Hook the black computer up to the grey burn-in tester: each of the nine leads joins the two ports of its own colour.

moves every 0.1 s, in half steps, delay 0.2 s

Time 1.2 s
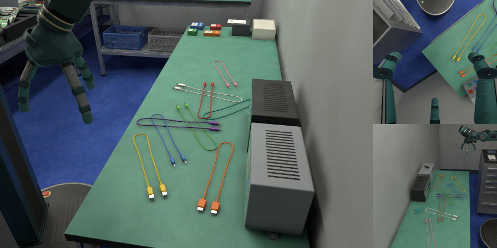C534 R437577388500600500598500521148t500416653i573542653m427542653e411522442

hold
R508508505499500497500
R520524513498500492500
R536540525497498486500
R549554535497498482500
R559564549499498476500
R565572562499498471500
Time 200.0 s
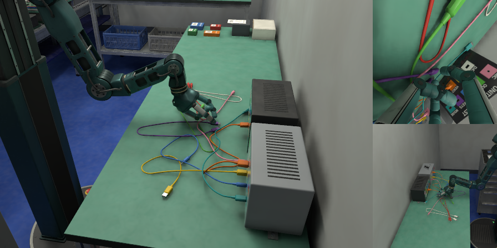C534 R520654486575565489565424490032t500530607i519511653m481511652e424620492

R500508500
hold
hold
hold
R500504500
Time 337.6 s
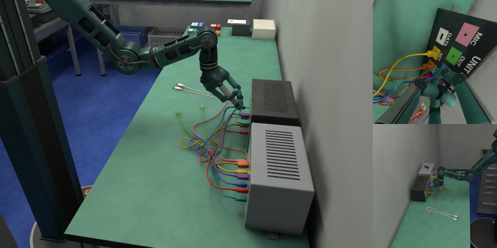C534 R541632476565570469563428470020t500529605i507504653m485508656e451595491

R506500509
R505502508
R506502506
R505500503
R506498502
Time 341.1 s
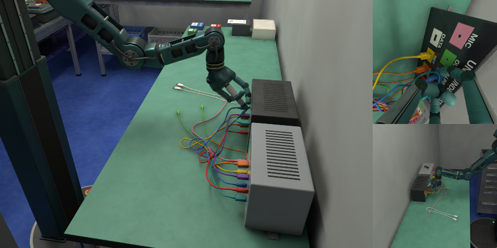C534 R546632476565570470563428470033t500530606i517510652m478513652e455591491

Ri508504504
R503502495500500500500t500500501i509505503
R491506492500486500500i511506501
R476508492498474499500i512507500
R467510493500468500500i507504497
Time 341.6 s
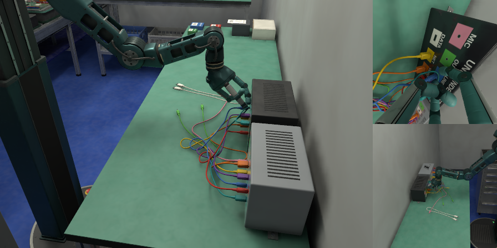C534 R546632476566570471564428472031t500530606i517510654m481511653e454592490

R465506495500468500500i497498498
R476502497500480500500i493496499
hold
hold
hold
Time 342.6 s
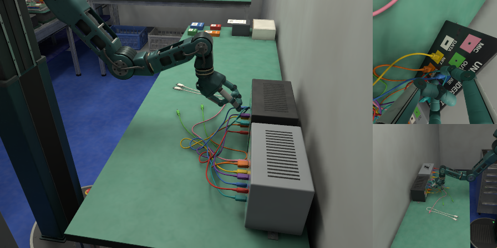C534 R539633475571570488568428488028t500530606i516509653m484509653e447598487

Rm507496498
Rm509495497
Rm510494496
Ri499499499m510494495
Rt500500499i497498499m510494494
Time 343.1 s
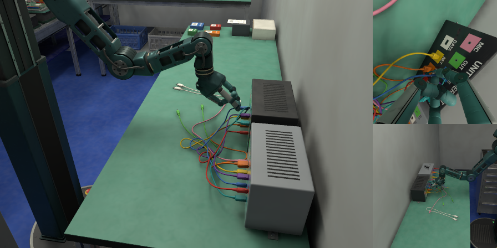C534 R539633475571569487568428488018t500529607i510506653m491505654e447598487

Ri496497498m509495493
Ri494497497m508496493
Ri493496496m506497494
hold
R507502500
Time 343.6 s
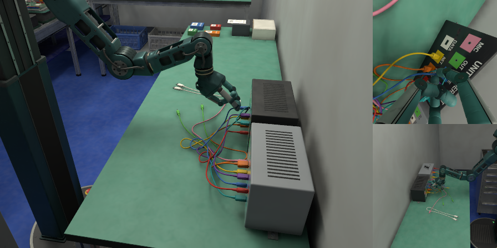C534 R539633475571569488568428488018t500530606i510506653m491505652e447598487

R514502500
R520500498t500500501i499499500m501500502
R525500494m503498502
R530500493t500500499i500500502m506496501
R534500491i502501503m508495500
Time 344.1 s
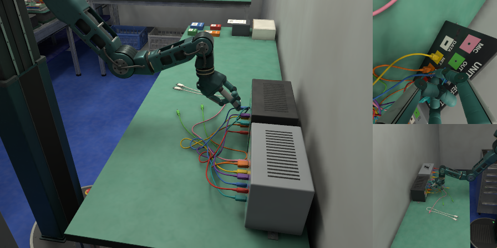C534 R540633476570570488569429488018t500529606i508504651m488507653e449596487

R536500492i503502503m511494497
R536502492i505503503m512493494
hold
hold
hold
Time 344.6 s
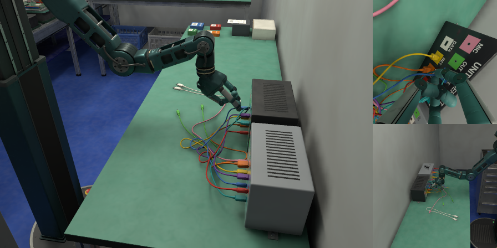C534 R540633476570571488570429488017t500529605i508505652m489506655e450596487

hold
R537500490
R538500488
hold
hold
R538500488
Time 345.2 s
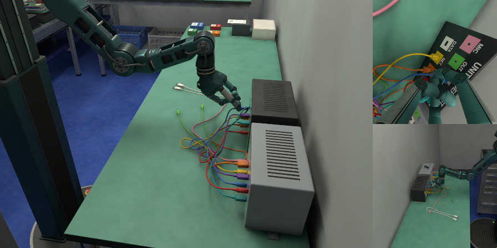C534 R540633476569571488570430488018t500529605i508505652m489506655e450596487

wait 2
R539498487
R540498485
hold
R540498485t500500502i502501501m503498496
Rm502499496
Rt500500499i503502502
Ri506503504m506496495
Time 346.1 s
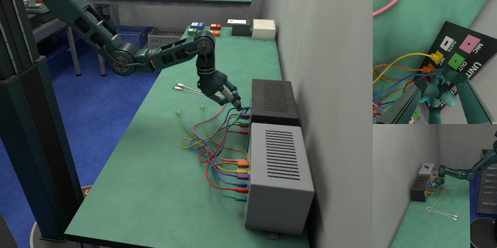C534 R541633475570571488570429488018t500529607i507504651m488507653e450595487

Rt500500499i508505506m510494495
Rm514492495
R534502488
R536504487
R538504488
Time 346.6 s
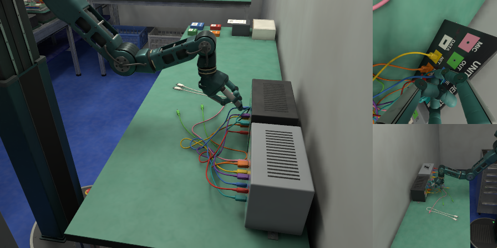C534 R541633475570571488570429488018t500530605i507504651m488507653e451595487

Rt500500501i503502502m505497498
Ri504503503m508496497
Ri506504504m510494495
Rt500500499i508504505m513492494
Ri508504506m516491493
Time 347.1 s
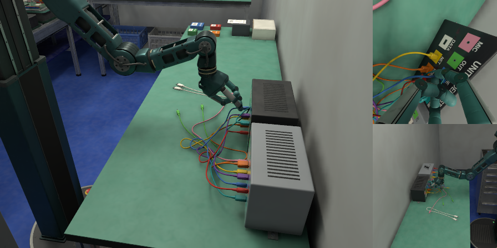C534 R541633475570571488570429488018t500529606i507504651m488507654e451595487

Rm517490491
R538504488
R541506488
hold
hold
hold
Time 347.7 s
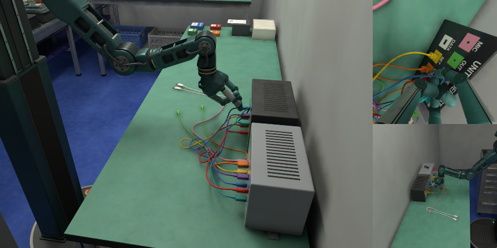C534 R541633475570571488570429488018t500530605i507504652m488507654e451595487

hold
R531506491
R519506496
R510506499
R502506501
R502506501i501500500m503498498
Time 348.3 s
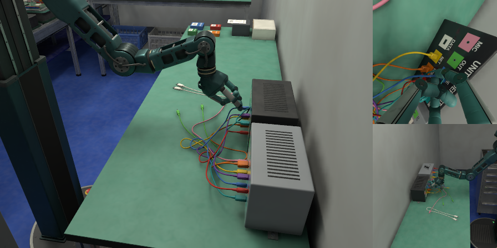C534 R541633475571570488569428488018t500529605i508505653m489506654e449596487

Rt500500501i499500497m502499497
Ri498499496
Rt500500501i497498495m501499497
Ri508504499m492504499
Ri510506499m490506499
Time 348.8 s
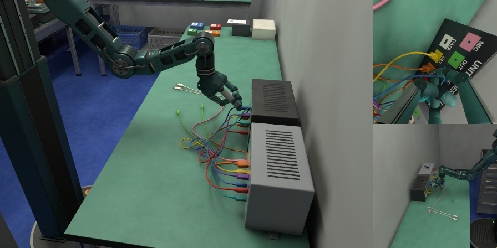C534 R541633475571569487568428487018t500530606i510506651m490506652e448597487

Ri511507500m490506499
Rt500500499i507504501m490506500
Ri502501503m497502502
Ri499499502m501499502
hold
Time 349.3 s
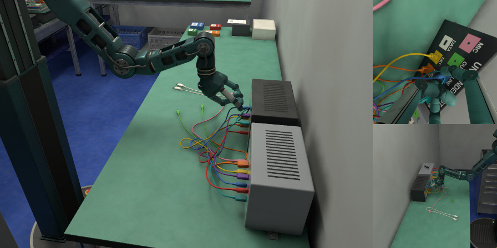C534 R541634475571569488568428488034t500530606i520511650m479512650e448597487

Rm503498500
Rt500500501m502499500
hold
hold
R509496496499500497500
R517492492
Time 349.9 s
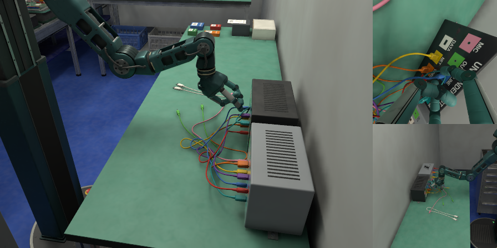C534 R541634475571570488568428488032t500530606i519511652m481511652e448597487

R514492492499502497500
hold
hold
hold
Ri488493499m512493499
hold
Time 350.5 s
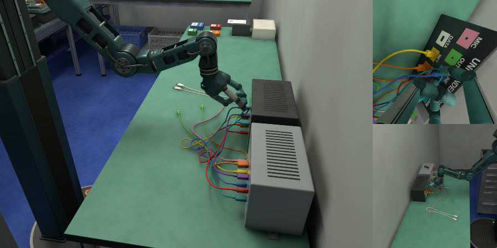C534 R543632474572568487567427487032t500530606i519511652m481511652e450596487

Ri487493498m513493497
Ri488493496m510494497
R500502500i485491493m515491493
Ri485491493m516491493
Rm514492493
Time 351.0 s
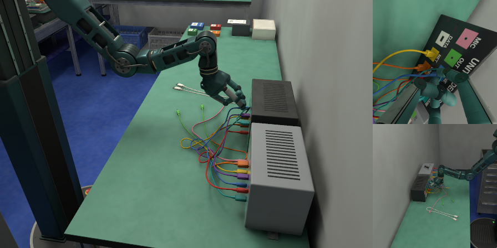C534 R543632474572568487567426487017t500530606i509505653m491505653e450596487

Rt500500499i489493494m511494494
hold
Ri490493494
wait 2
R494508501
R489508503
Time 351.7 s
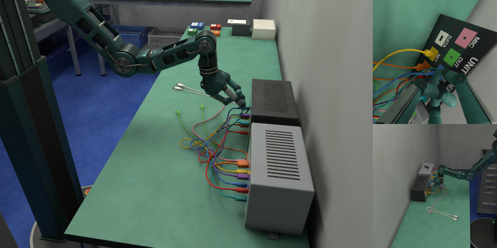C534 R543631474573567487566426487014t500530605i508504653m493504653e450596487

R482508503
R476508504
R473508505
R478508505
R489506503
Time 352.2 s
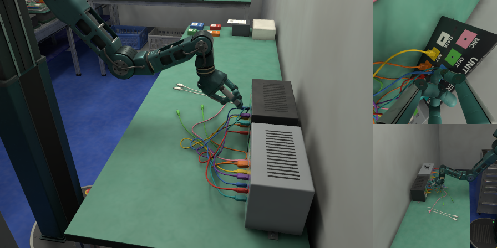C534 R539632475573567487566426487010t500529605i505503652m496502651e446598487

hold
Rt500500501
hold
hold
R500500500i500500498m499501499
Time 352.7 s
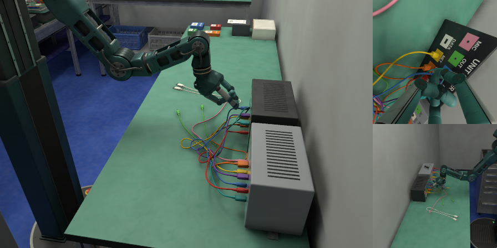C534 R538632475572568487567427487012t500530606i506504652m495503652e445599487

Ri510506500m490506500
Ri510506500m490506500
Rt500500499i510506501m489507501
hold
hold
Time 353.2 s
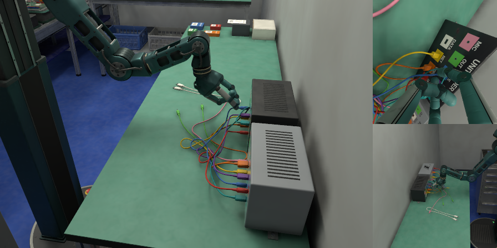C534 R538632475572568487567427487026t500530606i516509652m485509652e445599488

hold
Rt500500501
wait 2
R511502497
R522506495
R527508495
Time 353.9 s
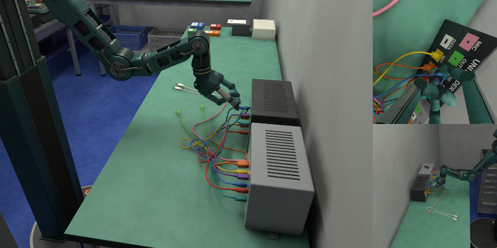C534 R538632475572568487567427487032t500530606i518511653m481511652e445599488

R524508496
R515502498
R504500498500498500500
R500500500
hold
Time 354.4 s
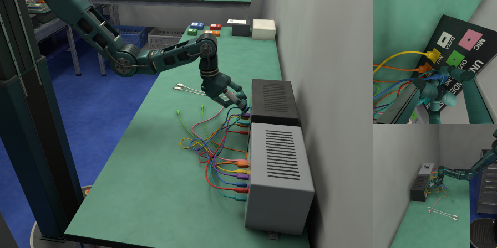C534 R544634474572568487567427488032t500530606i518511653m481511652e450596487

hold
hold
Ri487492498m512493499
hold
Ri487493497m513493497
Ri484491494m515491495
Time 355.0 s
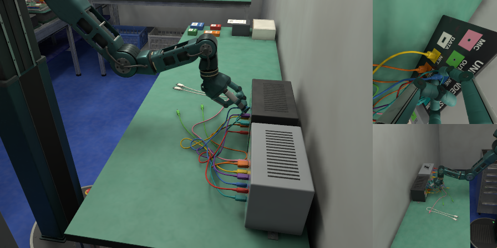C534 R544634474572568487567427488025t500530606i514508653m485508653e450596487

Ri483490492m516491493
Rm516491493
hold
Rm516491492
hold
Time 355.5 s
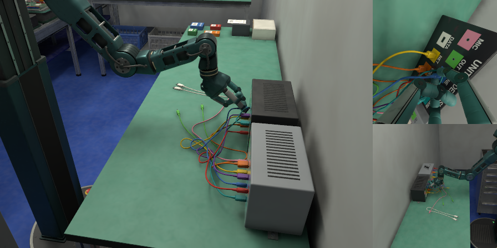C534 R544633474572568487567426488022t500530606i512507655m487507655e450596487

hold
R496504500
R490504501
R485504502
R479504503
R473506505
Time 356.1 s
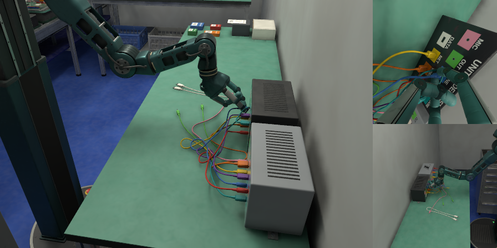C534 R543633474573567487566426488022t500530606i512507655m488507655e449597487

R471508505501502503500
R468510506501510503500i489494494m511493494
R467510503501520503500i492495495m509495495
R464504496499530502500i491495495m509495495
R458502495499534502500t500500499i491495494m509495494
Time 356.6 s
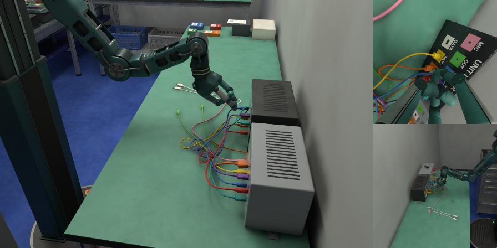C534 R536633475571568482565426483012t500530606i505503652m494504652e443601488

R472500496500522500500
hold
Rt500500501
hold
Ri495497497m506497497
